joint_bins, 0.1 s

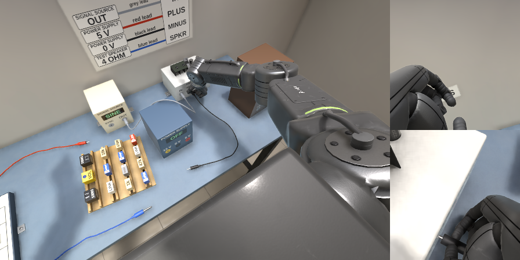R joints 60 39 -83 55 59 -55 128, 627 -343 834, 36 43 -83, -2 -88 -47, 1, tips 15 29 90, 15 46 92, 6 38 53, -9 36 47, -18 35 42. L joints -41 81 26 138 9 -38 97, 474 291 1108, 54 -32 -78, -84 -21 -50, 8, tips 14 -25 90, 14 -55 92, 5 -36 62, -8 -34 56, -18 -33 50. Torso joints 810. Base. Head -32 57. Camera 110 -36 1466, 46 -29 -84, -53 -85 0

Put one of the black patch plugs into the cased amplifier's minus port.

128 126 128 124 129 128 126 0 128 128 128 128 128 128 128 128 128 128 128 128 128 128 128 128 128 128 128 128 128 128 28 128 128 128 128 128 128 128 128 128 128 128 128 128 128 128 128 128 128 128 128 128
